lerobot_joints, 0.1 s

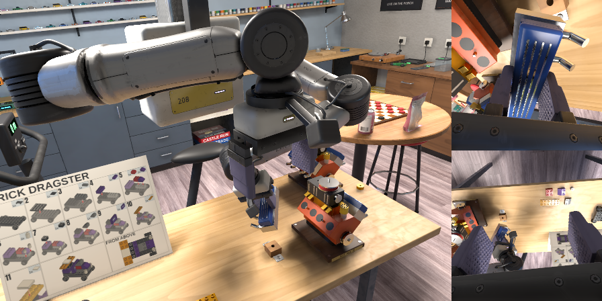R joints 100 28 -89 80 -82 97 -128, 603 -148 432, 0 0 -100, 0 -100 0, 94. L joints 77 7 -114 112 74 -99 65, 327 40 141, 6 47 -88, -70 -61 -37, 33. Torso joints 574. Base. Camera 889 -380 645, -79 43 -43, 51 85 -8
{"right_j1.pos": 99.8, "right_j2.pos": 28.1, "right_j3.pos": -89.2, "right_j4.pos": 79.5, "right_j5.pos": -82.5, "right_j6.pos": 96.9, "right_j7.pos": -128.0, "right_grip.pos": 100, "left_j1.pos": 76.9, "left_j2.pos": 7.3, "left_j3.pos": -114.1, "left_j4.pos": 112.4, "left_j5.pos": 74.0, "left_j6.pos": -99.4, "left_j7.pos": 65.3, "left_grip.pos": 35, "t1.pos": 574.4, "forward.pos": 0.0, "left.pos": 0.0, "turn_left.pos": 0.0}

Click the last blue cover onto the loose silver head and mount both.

{"right_j1.pos": 99.8, "right_j2.pos": 28.1, "right_j3.pos": -89.1, "right_j4.pos": 79.5, "right_j5.pos": -82.4, "right_j6.pos": 96.9, "right_j7.pos": -128.1, "right_grip.pos": 100, "left_j1.pos": 81.5, "left_j2.pos": 7.3, "left_j3.pos": -118.5, "left_j4.pos": 108.3, "left_j5.pos": 77.4, "left_j6.pos": -100.5, "left_j7.pos": 77.4, "left_grip.pos": 0, "t1.pos": 574.2, "forward.pos": 0.0, "left.pos": 0.0, "turn_left.pos": 0.0}
